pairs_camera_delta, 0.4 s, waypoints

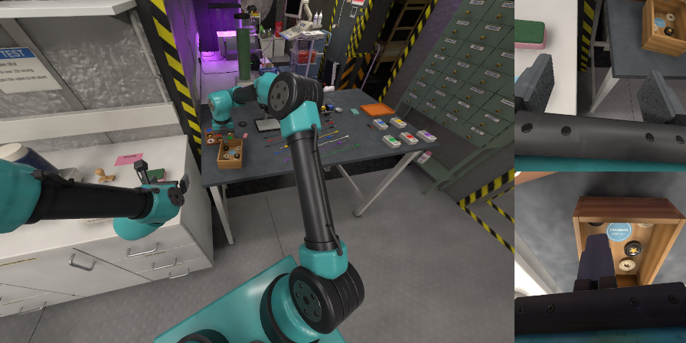R -158 -161 848, -1 65 76, 98 -16 15, 0. L -294 33 580, -8 -42 90, 100 -7 6, 94. Camera 604, 0 -66 -75

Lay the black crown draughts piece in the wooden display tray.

R: position x=-1 y=+37 z=+39 rotation rx=+0.0 ry=+0.3 rz=+0.4 grip=+1 | L: position x=+0 y=+0 z=+0
